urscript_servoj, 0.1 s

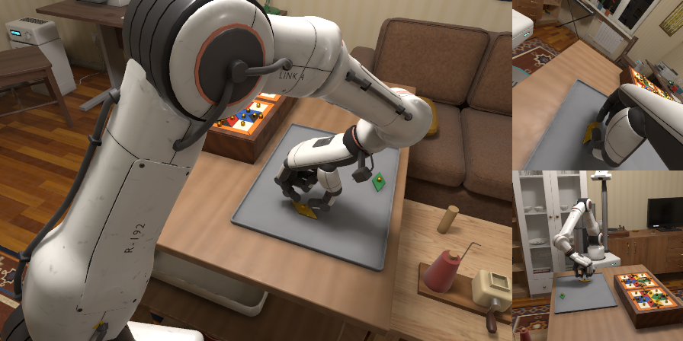R joints 46 26 97 8 90 -153, 482 -270 27, 0 0 -100, 41 91 0, 5, tips 24 48 154, 25 86 157, 9 61 105, -14 57 93, -31 56 85. Torso joints 342. Base. Camera -87 -218 578, 77 8 -63, 13 -99 3
servoj([0.8006, 0.4529, 1.6899, 0.1445, 1.5751, -2.6724])
rq_move(246)
set_thumb([0.024, 0.048, 0.154])
set_index([0.025, 0.086, 0.157])
set_middle([0.009, 0.061, 0.105])
set_ring([-0.014, 0.057, 0.093])
set_little([-0.031, 0.056, 0.085])
set_torso([0.342])
set_base([0.000, 0.000, 0.0000])

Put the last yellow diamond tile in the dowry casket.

servoj([0.8000, 0.4616, 1.6960, 0.1527, 1.5597, -2.6741])
set_middle([0.008, 0.062, 0.105])
set_little([-0.030, 0.056, 0.085])
set_base([0.000, 0.000, 0.0002])
